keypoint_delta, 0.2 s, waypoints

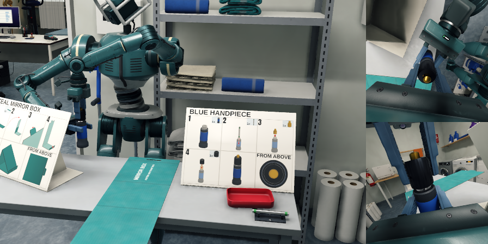R -402 598 1670, 83 0 -55, -55 0 -83, 42. L -420 542 1682, 0 100 0, 26 0 97, 38. Base. Camera 745, 0 32 95, 100 -1 0

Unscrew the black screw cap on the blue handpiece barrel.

R500499500495500492506500508 L500499499504499516497500489 B500500500
